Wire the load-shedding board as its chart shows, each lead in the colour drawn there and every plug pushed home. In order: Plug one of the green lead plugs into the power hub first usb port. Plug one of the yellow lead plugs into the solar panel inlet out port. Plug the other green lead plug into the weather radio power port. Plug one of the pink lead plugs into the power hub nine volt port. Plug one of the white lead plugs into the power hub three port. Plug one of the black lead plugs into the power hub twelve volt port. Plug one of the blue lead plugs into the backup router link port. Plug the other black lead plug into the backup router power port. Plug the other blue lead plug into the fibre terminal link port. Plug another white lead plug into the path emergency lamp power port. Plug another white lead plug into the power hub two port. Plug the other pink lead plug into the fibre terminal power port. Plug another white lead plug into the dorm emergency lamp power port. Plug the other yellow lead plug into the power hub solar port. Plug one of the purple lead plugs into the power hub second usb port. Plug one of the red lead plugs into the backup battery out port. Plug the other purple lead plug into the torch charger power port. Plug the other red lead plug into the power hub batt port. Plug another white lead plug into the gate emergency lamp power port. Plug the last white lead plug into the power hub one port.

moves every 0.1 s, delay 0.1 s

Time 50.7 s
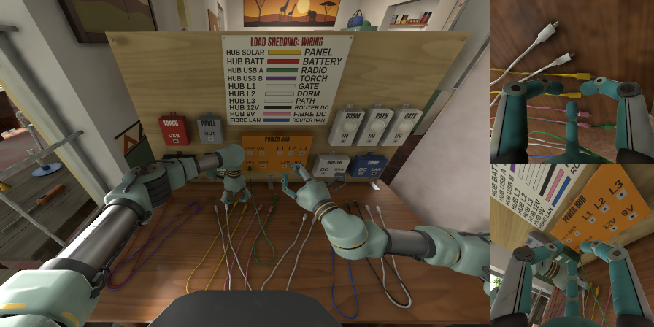C536 R540587357470500595517598505033t500475646i521512647m479512647e626582282 L490639372500600500479500598029t500523633i520488633m481488633e441570322 E500536

hold
R499499499
hold
hold
L497498498
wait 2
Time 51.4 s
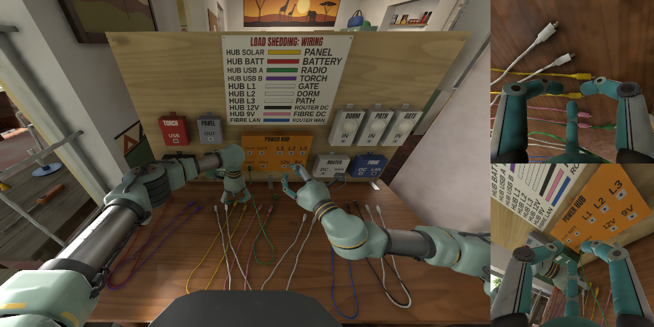C536 R540587357470500595517598505033t500475646i521512647m479512647e626582282 L489639372500600500479500598029t500523633i520488633m481488633e440570322 E500536

hold
hold
L510500499500501500500
L520503498
L527511497500502500500
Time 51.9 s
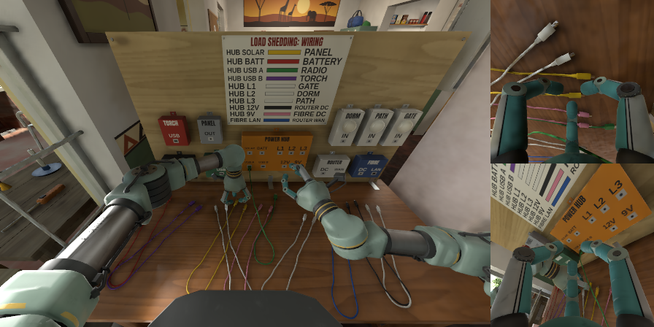C536 R540587357470500595517598505033t500475646i521512647m479512647e626582282 L492640372500600500480500598029t500523633i520488633m481488633e443570322 E500536

L526519497e534511498
L518525498501501500500
L508526499
L501522499
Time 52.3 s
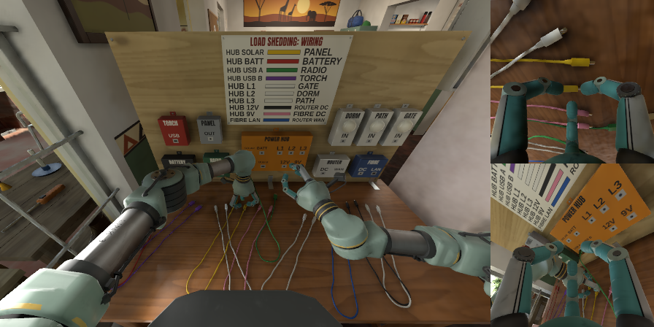C536 R540587357470500595517598505033t500475646i521512647m479512647e625582283 L499648372500600500481500598029t500523633i520488633m481488633e451574321 E500536

L499516499
L499509498
hold
Lt500496500i496502500m503502500
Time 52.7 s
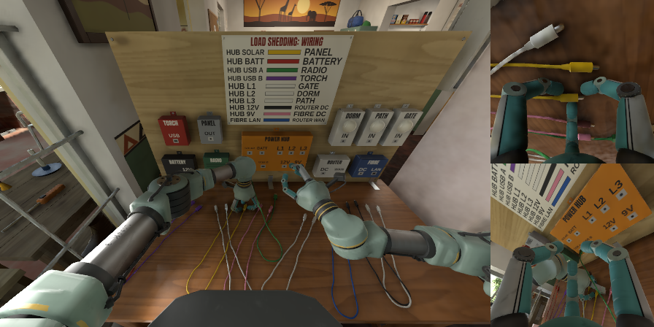C536 R540587357470500595517598505033t500475646i521512647m479512647e626582283 L499652372500600500481500598029t500522633i520489632m481488632e453577320 E500536

Lt500495500m504503500
Li496502500
Lt500496500i496502500m504502500
Li496502500m504502500
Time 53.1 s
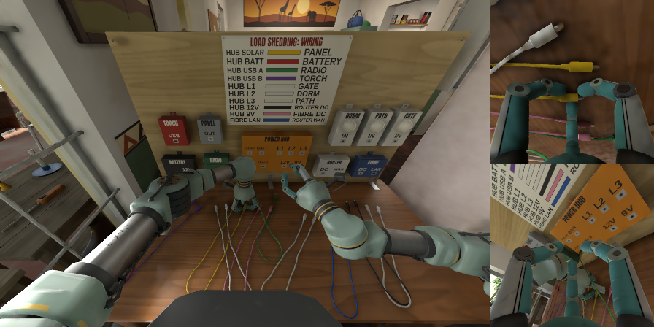C536 R540587357470500595517598505033t500475646i521512647m479512647e625582283 L499652372500600501481499598019t500517632i515491632m485491632e453577320 E500536

Lt500497501i496502501m504502501
Lt500497501i501500501m499500501
Lt500499500
Lt500499499i497502498m503502498
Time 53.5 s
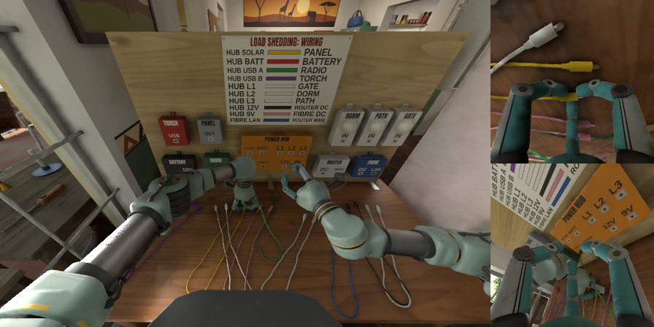C536 R540587357470500595517598505033t500475646i521512647m479512647e625582283 L499652372500600501481499598016t500514633i514492633m486492633e453577320 E500536

Lt500497497i493504495m508504495
Lt500495496i490505494m510506494
Li492503496
Li494501497
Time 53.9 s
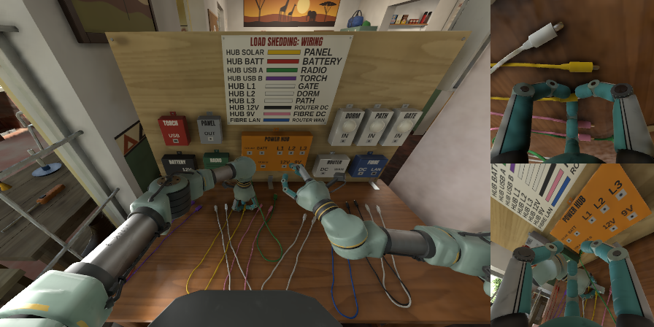C536 R540587357470500595517598505033t500475646i521512647m479512647e625582283 L499652372500600500481500598011t500514631i511495630m487492631e453577320 E500536

Lt500496498i495500498
Lm508505495
hold
hold
L498493498
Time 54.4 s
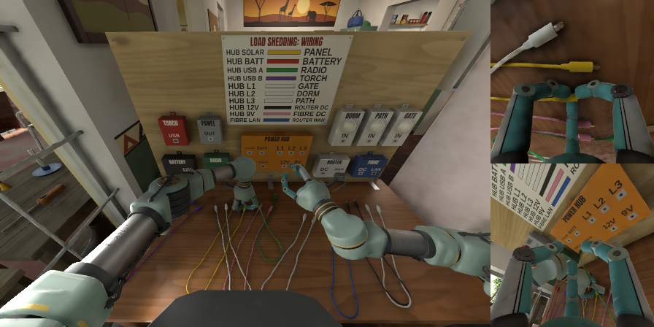C536 R540587357470500595517598505033t500475646i521512647m479512647e625582283 L499652372500600500481500598011t500513631i511495630m487493631e453577320 E500536

L498486497
L499482490
L499482481
L499487468
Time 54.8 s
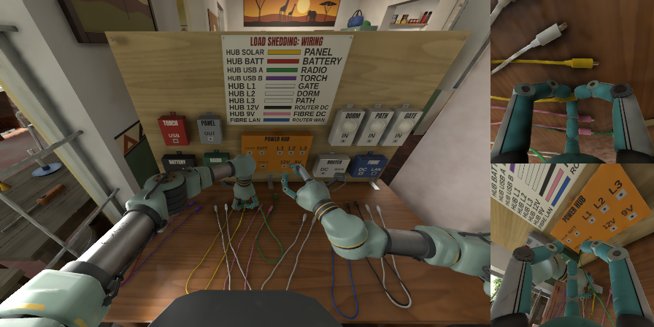C536 R540587357470500595517598505033t500475646i521512647m479512647e625582282 L499648369500600501481499598010t500512631i511495631m487493631e449575321 E500536

L499490459i494499497m508506494
L499493453t500496498i493503496m509505495
R497498499 L498492453e477489501
R490498497500499500500 L498480459499496500500e482480502
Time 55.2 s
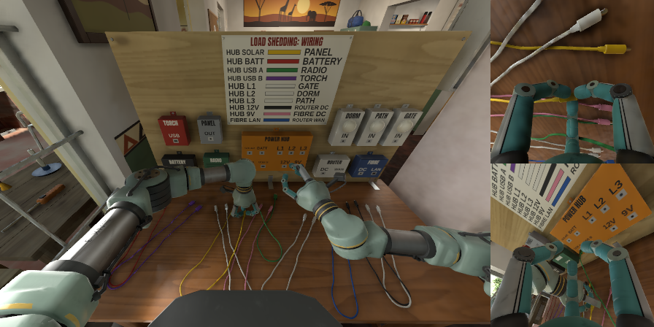C536 R540587357470500595517598505033t500475646i521512647m479512647e626582283 L499645355500600501481499598009t500512631i511496631m488493631e438572321 E500536

R479498494 L498465467499492500500
R466497490500498500500 L496451480500488500500
R455497488500497500500e466516530 L492443491500485500500
R446496486500497500500e457519535 L482441502500482500500
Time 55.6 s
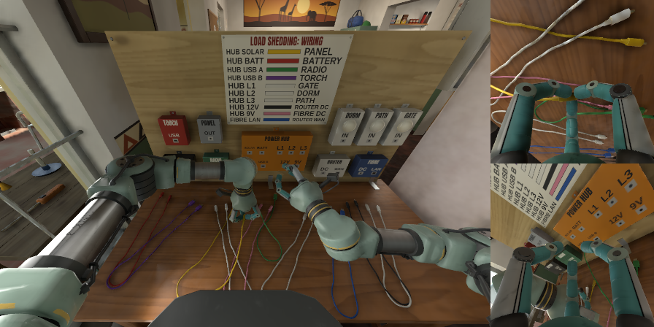C536 R530586354467500595516599505033t500475646i521512647m479512647e619586289 L498631347500600502469498595009t500512631i511497631m488492632e433559322 E500536

R441496485500497500500 L472443507500480500500
R438496484500496500500 L461449510500480500500
R438496483500496500500 L455454512500480500500
R438496483500496500500 L451458513501480500500
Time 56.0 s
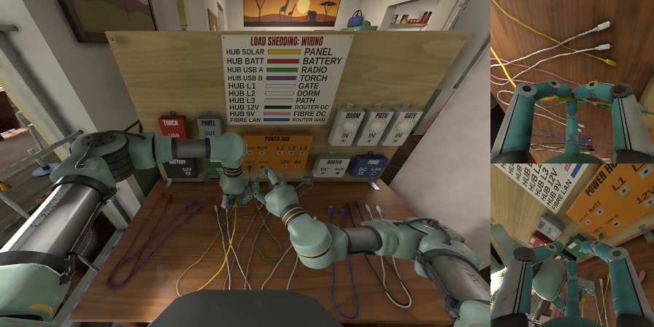C536 R510586349463500593516599506033t500475646i521512647m479512647e601594300 L487613350500600502448498585009t500512631i511497631m488492632e424545319 E500536

R438496483500497500500 L450460513501480501500
R438497484501497500500e435517519 L453464513501481501500
R439499484501497500500 L457468512500483501500
R445506487500497500500 L465474510500487500500
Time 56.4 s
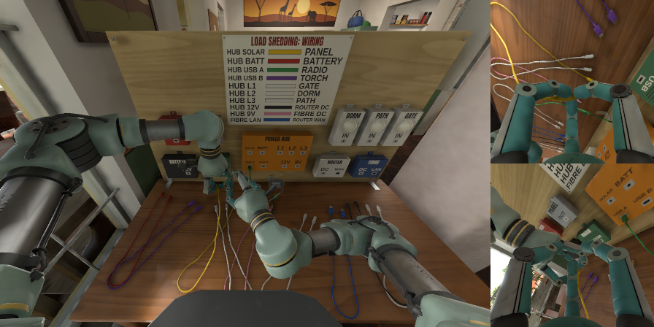C536 R492585345460500592516599507033t500475646i521512647m479512647e584600306 L473602355499600503431497573009t500512631i511497631m488492632e415538316 E500536

R453512490500497500500 L474480507500490500500
R466517495 L485488503
R477516498
R488511499
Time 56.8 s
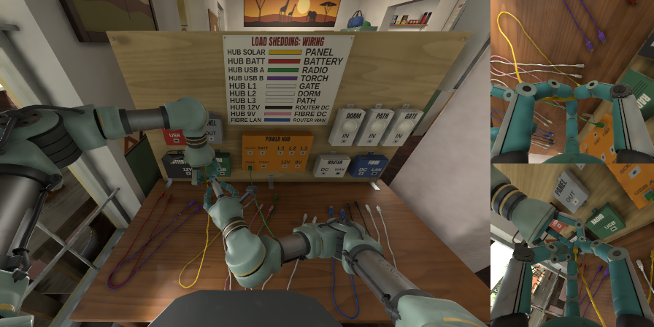C536 R475590342458500591516598507033t500475646i521512647m479512647e566606307 L464596357499600503424497565009t500512631i511497631m488492632e410533312 E500536

R496505499 L501498499
hold
hold
hold
hold
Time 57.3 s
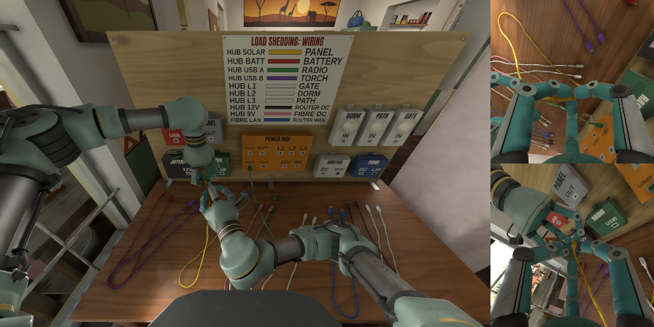C536 R474592342457500591516598507033t500475646i521512647m479512647e565606307 L464596357498600502424497565009t500512631i511497631m488492632e410533312 E500536

hold
L502499499
L503499499
hold
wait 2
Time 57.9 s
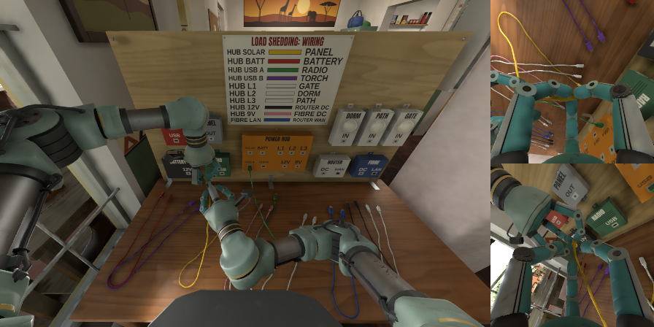C536 R474592342457500591516598507033t500475646i521512647m479512647e565606307 L464596358498600502424497565009t500512631i511497631m488492632e410533312 E500536

R496502504499501499500t500502500i498499500m502498500
R491505509498501499500t500505500i496498500m505497500
R488506513497501499500i496498500
R489505514498501499500t500505500i496498500m505497500
R491503514t500501500i498499499m503498499
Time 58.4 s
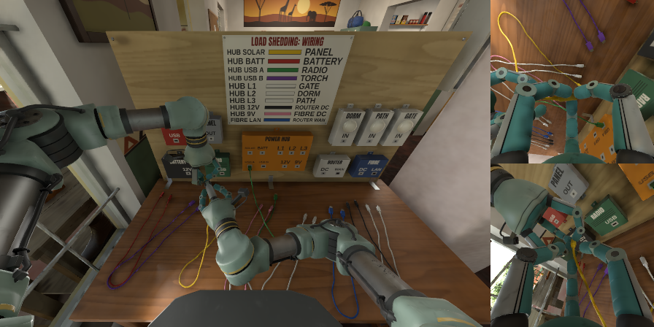C536 R471594346458503591517598505025t500480646i518510647m483510647e562605308 L464596358498600502424497565009t500512631i511497631m488492632e410533312 E500536

R493501512t500507497i491495496m509495495 L501498498
R496500508t500502499i497498499m503498498
R499499503t500507497i491495496m509495496
Rt500510495i487493493m513493493 Li492501495m508507494
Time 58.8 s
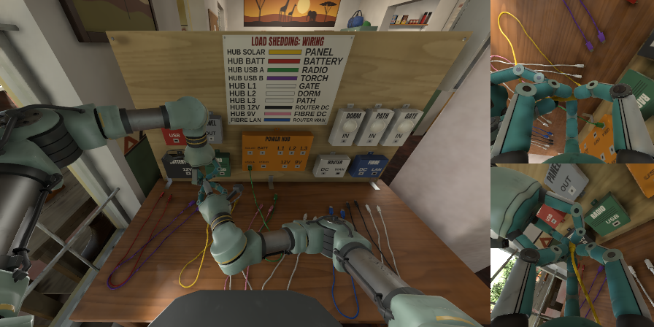C536 R469595350459503591517598504012t500485645i512507644m489506644e561604309 L464596357498600502424497565009t500512631i511497631m488492632e410533312 E500536

Rt500499502i501501502m498501503
Rt500494503i507504504m493504504
Rt500499501i499500500m501500500
Rt500509495i488493493m512493493
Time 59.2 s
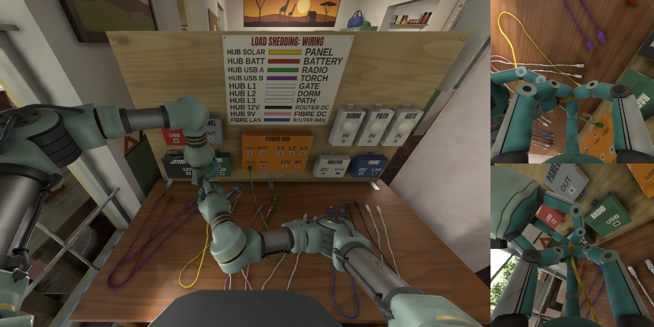C536 R469595350459503591517598504012t500485646i512507645m489506645e561604309 L464596357498600502424497565009t500512631i510497631m488493632e410533312 E500536

Rt500515492i482489488m519489488
Rt500498502i506503503m495503503
Rt500500501i499500500m501500500
Rt500506497i491495495m508496495
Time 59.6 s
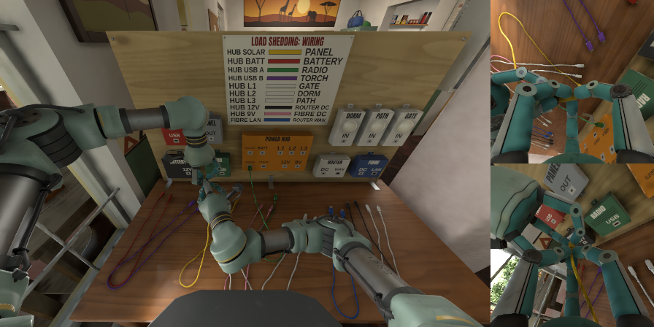C536 R469595350459503591517598504004t500488644i509505644m493504644e561604309 L464596357498600503424497565009t500512631i510497631m488493632e410533312 E500536

Rt500512494i484491490m515491490
R500499501
R499499503
R499498503t500511494
hold
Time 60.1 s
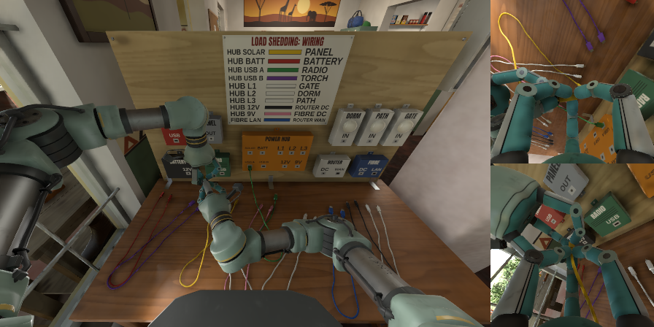C536 R468595350459503591517598504001t500490644i507504643m494503643e560603309 L464596358498600503424497565009t500512631i510497631m487493632e410533312 E500536

hold
R500499501 Li493500496m509505495
hold
hold
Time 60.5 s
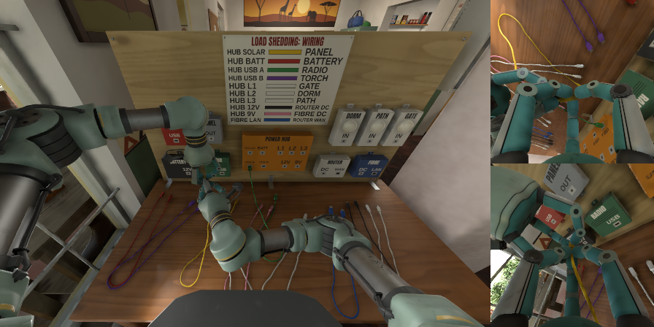C536 R468595351459503591517598504001t500490644i507504643m494503643e560603309 L464596358498600503424497565009t500513631i510497631m487494632e410533312 E500536

hold
Lt500498499i497500498m505502498
Lt500500499i500500499m501500500
Lt500501500i501499500m499499500
Lt500502500i502498500m498499500
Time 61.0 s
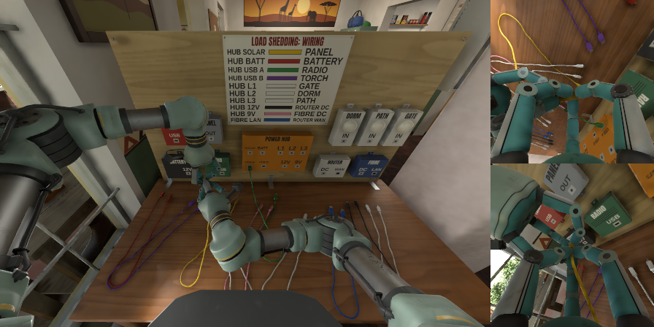C536 R468595351459503591517598504001t500490644i507504643m494503643e560603309 L464596358498600503424497565010t500514632i510498631m486494633e410533312 E500536

Lt500503499i503497500m497498499
Lt500506500i507495500m495497499
Lt500506501i506495501m497497500
Li505495501
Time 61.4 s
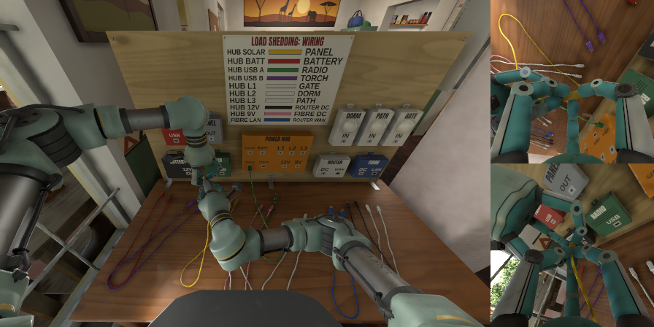C536 R468595351459503591517598504001t500490644i507504643m494503643e560603309 L464596357498600502424497565020t500519631i515494631m483491632e410533312 E500536

Lt500501501
Li501498501
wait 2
L497494503
L493488507
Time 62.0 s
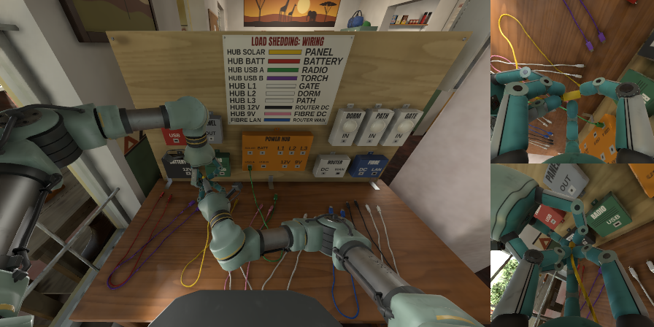C536 R468595351459503591517598504001t500490644i507504643m494503643e560603309 L464596357498600502424497565026t500521633i518490632m482490632e410533312 E500536

L490475508
L487464507501501500500
L480455506500505500500
R501497500500501500500 L471452506500510500500
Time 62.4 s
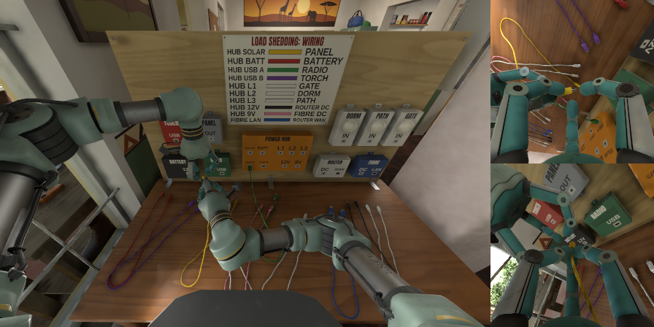C536 R468595351459503591517598504001t500490644i507504643m494503643e560603309 L461588360498600503424497565026t500521633i518490633m482490632e409528310 E500536

R499494507501505500500 L463452508499514500500
R497489517502510500500 L458454509499517500500
R494482530504516501500e466495503 L457459509498517500500
R492477541505522501500e454491503 L461463508499517500500
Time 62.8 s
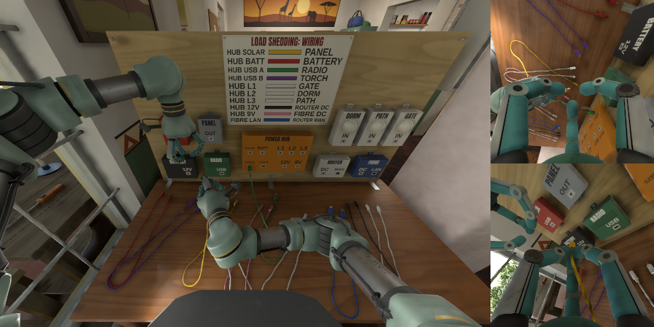C536 R468593355466502594518598504001t500490644i507504643m494503643e554603310 L448572364499600502436498577026t500521633i518490633m482490632e405523307 E500536

R491473548506525502500 L469470506499514500500
R491474550506525502500 L477477504499510500500
R493477549506522501500 L487486501
R495482546505517501500
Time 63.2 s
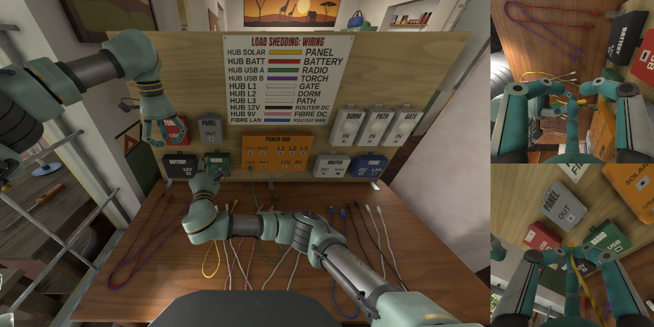C536 R465585372493495600517598506001t500490644i507504643m495503643e537598310 L437563366500600500449500586026t500521633i518490633m482490632e405521305 E500536

R498487539503511501500 L500497499500501500500
R500493530
R502497518
R502498508
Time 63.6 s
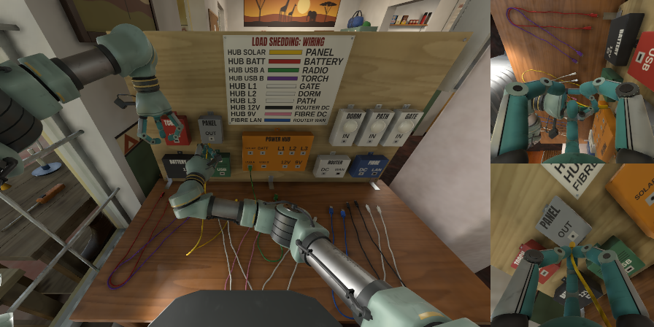C536 R464581385506492599517598507001t500490644i507504643m495503643e529592311 L436562366500600500450500587026t500521633i518490633m482490632e405521305 E500536

hold
hold
hold
hold
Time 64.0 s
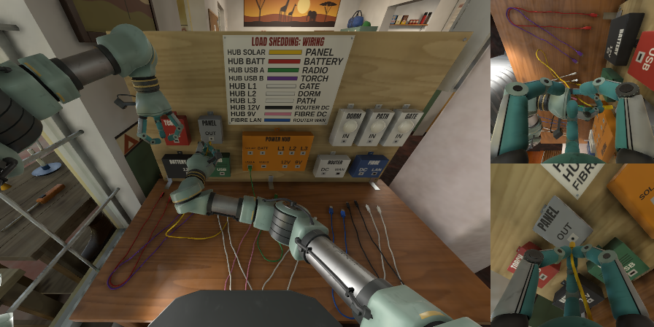C536 R464581387506492599517598507001t500490644i507504643m495503643e529592311 L436562366500600500450500587026t500521633i518490633m482490632e405521305 E500536

hold
R501499504501500500500
R501499510502501500500
R501498512
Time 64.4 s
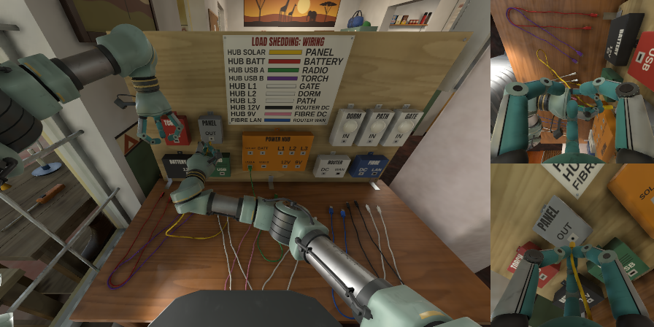C536 R464581387506491599518598508001t500490644i507504643m495503643e529591311 L436562366500600500450500587026t500521633i518490633m482490632e405521305 E500536

R502498510
R501497508
R502498506
R501498504
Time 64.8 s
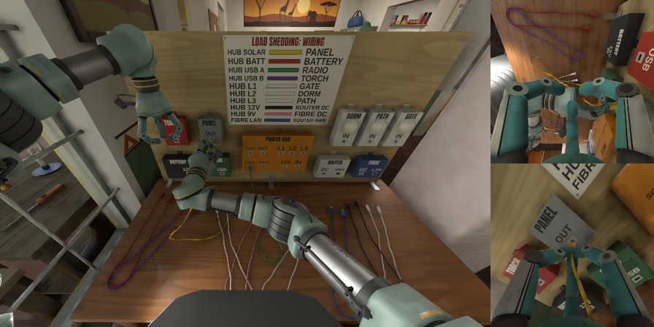C536 R465581391507490599518598509001t500490644i507504643m495503643e528589312 L436562366500600500450500587026t500521633i518490633m482490632e405521305 E500536

hold
hold
hold
R502499503
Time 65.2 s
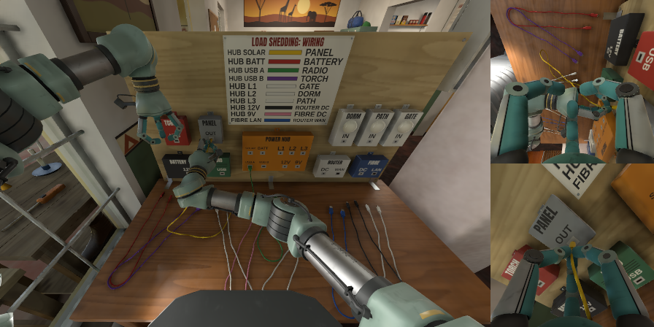C536 R464581392507490599518598509001t500490644i508504643m495503643e528589312 L436562366500600500450500587026t500521633i518490633m482490632e405521305 E500536

R503498505
R503498507
R503498509
R503499511
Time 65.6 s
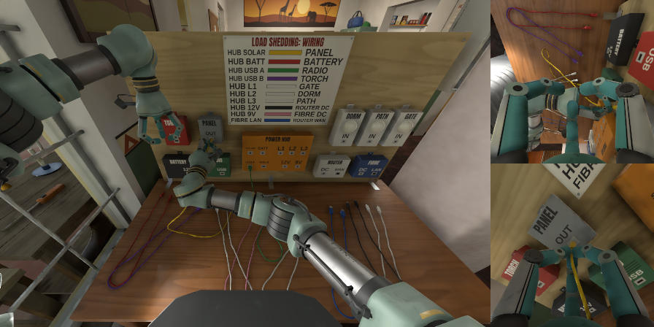C536 R464581394507490599518598509000t500490644i508504643m495503643e527588313 L436562366500600500450500587026t500521633i518490633m482490632e405521306 E500536

R503499512
R504500511
R505500509
R504499502
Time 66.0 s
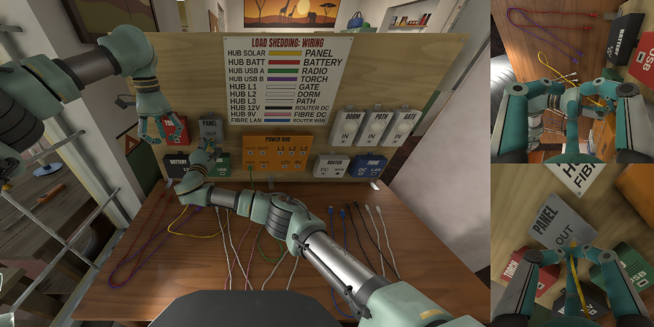C536 R464581396507490599518598509000t500490644i508503643m495503642e527587313 L436562367500600500450500587026t500521633i518490633m482490632e406521306 E500536

R504499498
R504499496 L501499499
R503499495
R503498495
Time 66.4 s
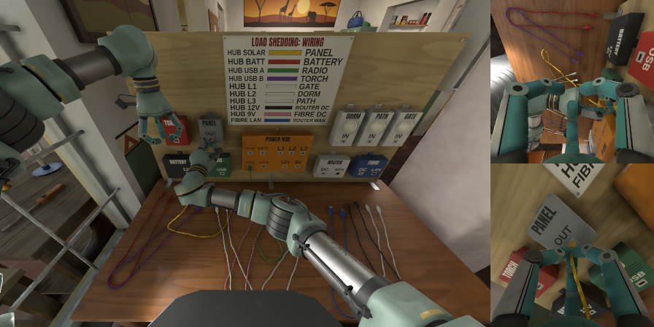C536 R465581394507490599518598509000t500490644i508503643m495503643e528588312 L436562366500600500450500587026t500521633i518490633m482490632e406521305 E500536

hold
hold
hold
hold
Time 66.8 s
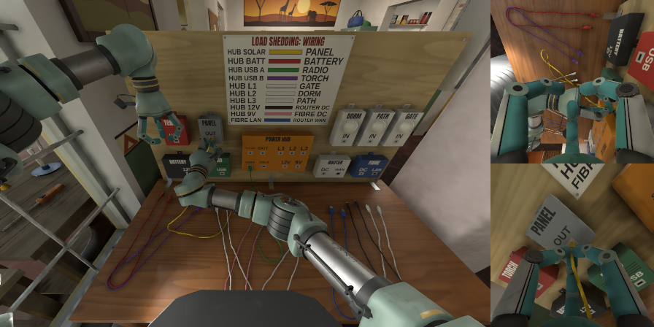C536 R465581393507490599518598509000t500490644i508504644m495503643e528589312 L436562366500600500450500587026t500521633i518490633m482490632e405521305 E500536

hold
hold
hold
R500498498
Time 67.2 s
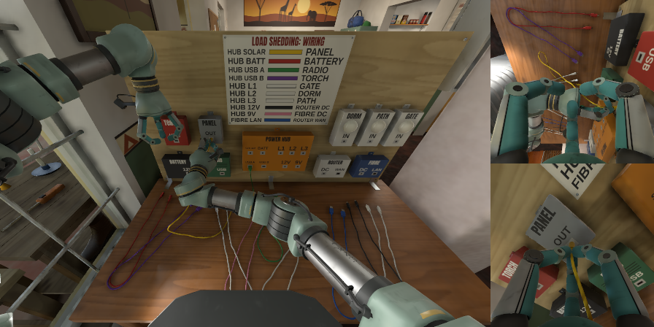C536 R465581393507490599518598509000t500490644i508504644m495503643e528589312 L436562366500600500450500587026t500521633i518490633m482490632e405521304 E500536

R500498499t500507496i489495493m509495494
Rt500497500i501501499m497502500
R501497497t500488502i511507502m486508503
R501493490t500487502i513508503m484509503
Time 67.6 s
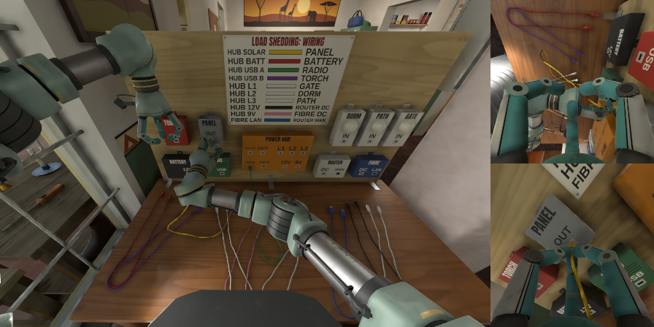C536 R465581394507490599518598509004t500488644i509504643m494504643e528588312 L436562366500600500450500587026t500521633i518490633m482490632e405521305 E500536

R502488480t500489502i513508503m486508503e505501501
R505481469t500496501i506504502m494504502
R510475462500499500500
R526480462500497500500
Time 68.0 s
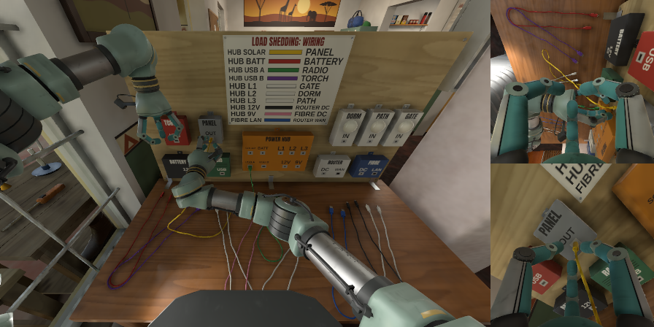C536 R465578388506490599518598509032t500476646i521512646m479512646e529589312 L436562366500600500450500587026t500521633i518490633m482490632e405521305 E500536

R543489466499494500500
R557500472498493499500
R563506476498492499500
R564510479498492499500e578510497
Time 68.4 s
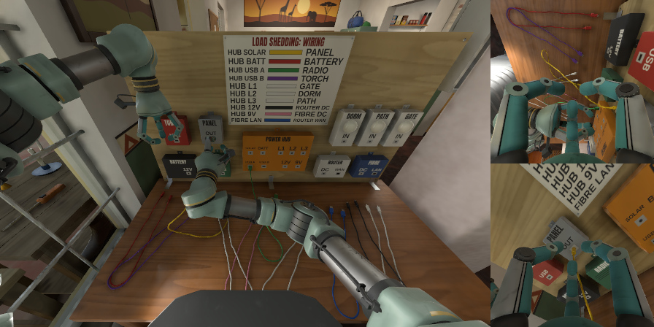C536 R476574377500492600517598508033t500476647i521512647m479512647e544595313 L436562366500600500450500587026t500521633i518490633m482490632e406521305 E500536

R563511480498491500500
R563511480498491500500
R563511480498491500500
R563511480498492499500
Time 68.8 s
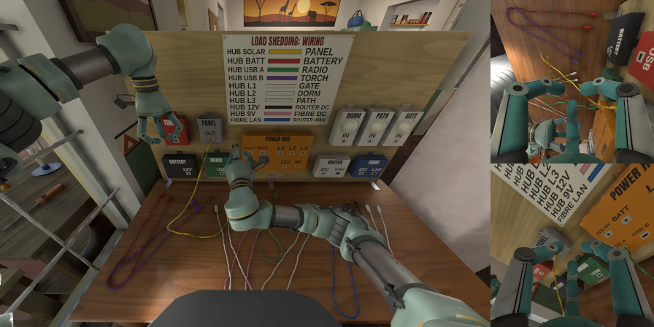C536 R500578369489495599517598507033t500476647i521512647m479512647e578598309 L436562366500600500450500587026t500521633i518490633m482490632e405521305 E500536

R563511480498492499500
R563511480498492500500
R562511480498491500500e581472459
R558510481497492500500
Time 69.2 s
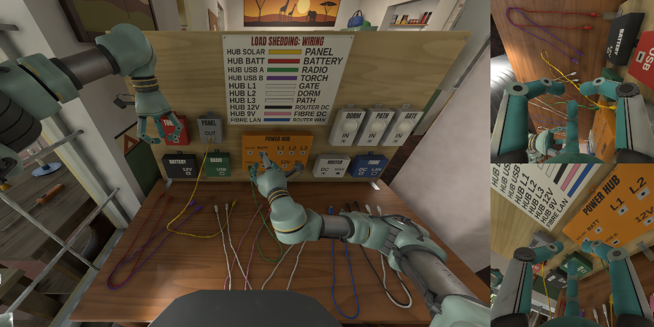C536 R518582364480497598517598507033t500476647i521512647m479512647e599595301 L436562366500600500450500587026t500521633i518490633m482490632e405521305 E500536

R552509483498492499500
R542507486498494500500
R531505490499495500500
R518502494499497500500
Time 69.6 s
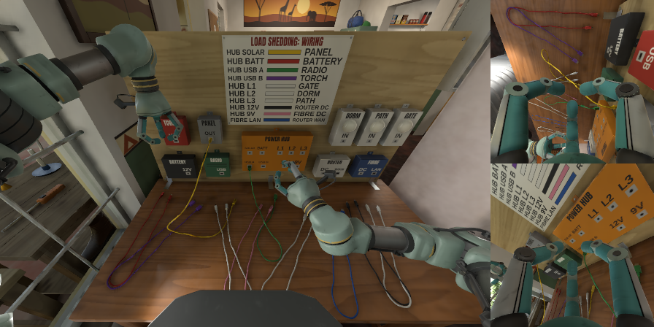C536 R536586358471499596517598506033t500476647i521512647m479512647e621586286 L436562366500600500450500587026t500521633i518490633m482490632e404521305 E500536

hold
hold
R500499499
hold
